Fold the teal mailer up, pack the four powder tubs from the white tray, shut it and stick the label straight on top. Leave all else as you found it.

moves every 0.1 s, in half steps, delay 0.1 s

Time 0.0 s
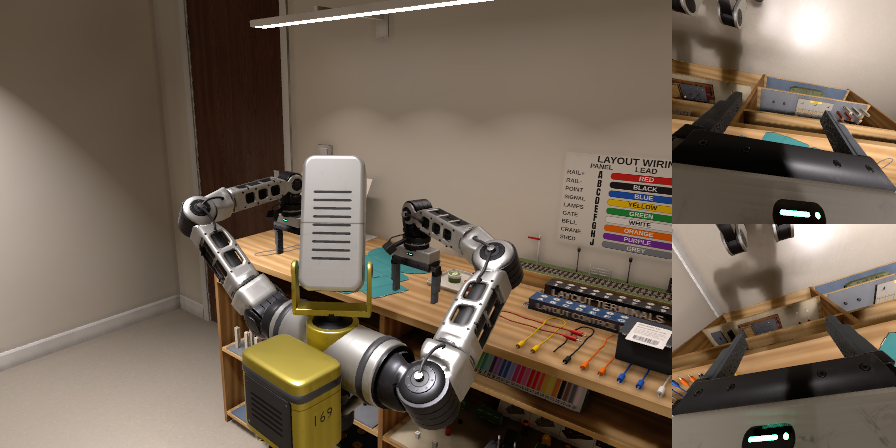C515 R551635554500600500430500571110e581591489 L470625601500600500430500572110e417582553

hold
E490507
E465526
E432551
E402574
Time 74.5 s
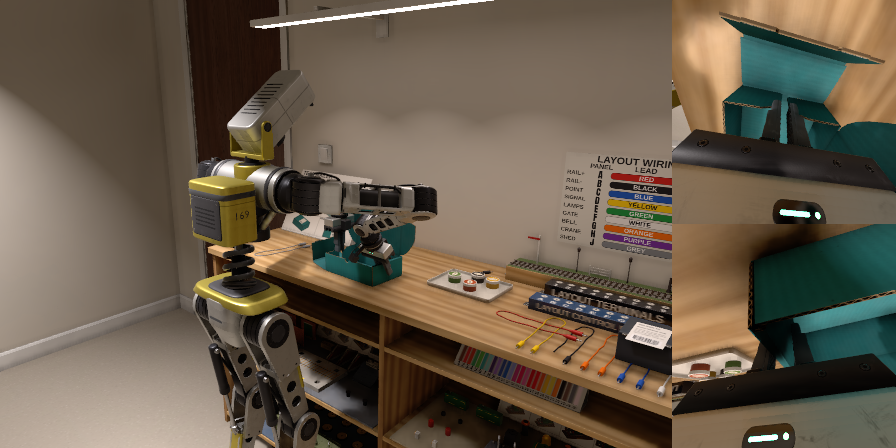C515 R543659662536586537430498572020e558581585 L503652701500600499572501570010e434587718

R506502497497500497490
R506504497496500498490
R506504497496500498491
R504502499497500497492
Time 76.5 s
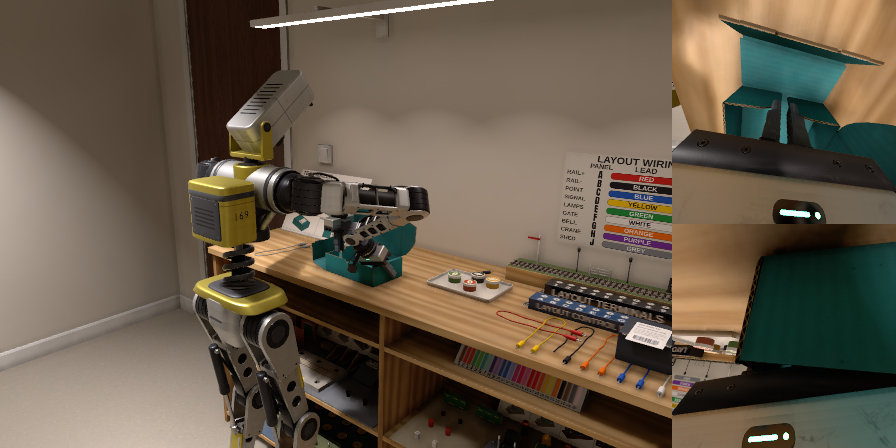C515 R546662662557576530432524570029e555585597 L503652701501600499572500570010e434587718

hold
R510532493
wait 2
R510536493
R510538493
hold
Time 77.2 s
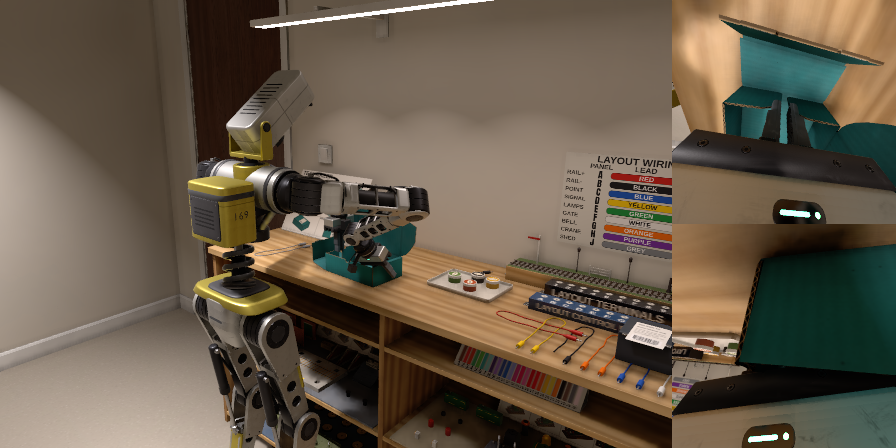C515 R546662662557577529432524569029e555585597 L503652701501600499572500570010e434587718

R510538493
hold
hold
R510540493
R510544493
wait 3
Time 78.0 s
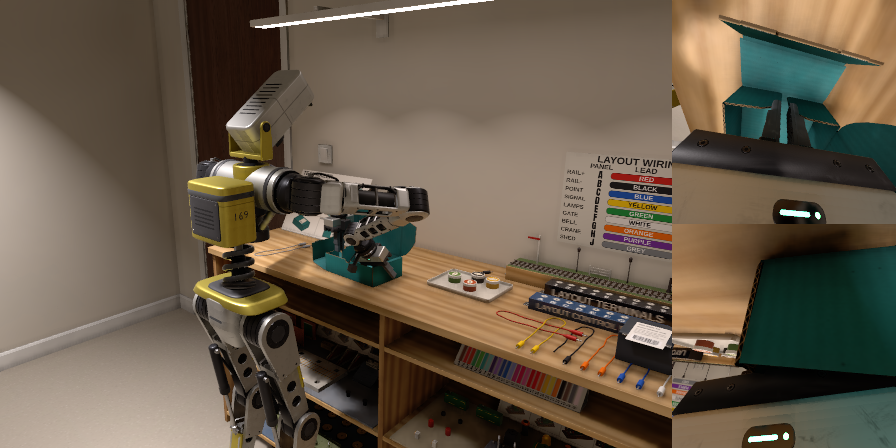C515 R546663662556578529432524569029e555585597 L503652701501600500572500570010e434587718

R511546495
R511548495
hold
R511548495
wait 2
R513530496
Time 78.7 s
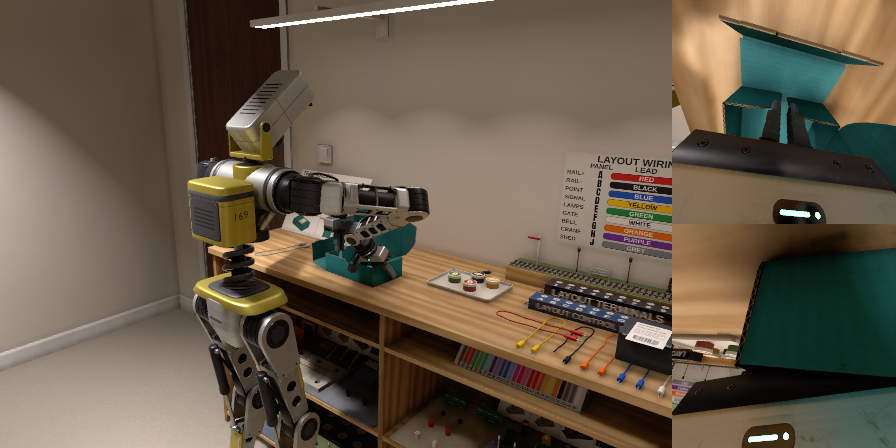C515 R546663662556578528432524569029e555585597 L503652701501600500572500570010e434587718

R516514496
R516502496e500498500
R517496495e501492499
R517496495
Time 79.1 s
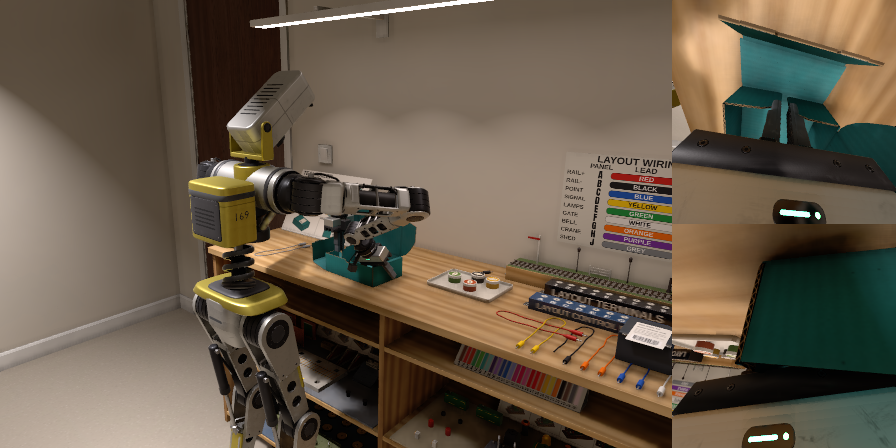C515 R547662662556578528432524569028e555584597 L503652701500600499572500570010e434587718

R513500496
R513502496500502494500
hold
hold
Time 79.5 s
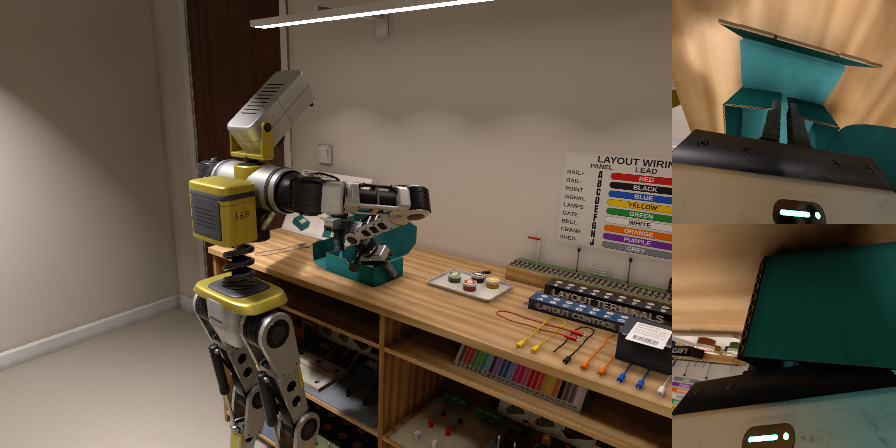C515 R548662661557577528432525569027e555584597 L503652701500600499572500570010e434587718

hold
R510510496
R509518495
R509526495
R510532493
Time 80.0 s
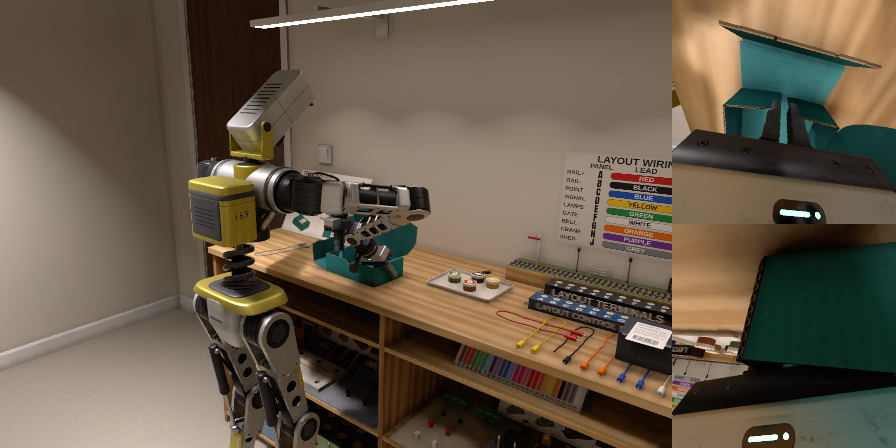C515 R548662661558576529432525569027e555584597 L503652701501600499572500570010e434587717

R510534493
hold
hold
R510534493
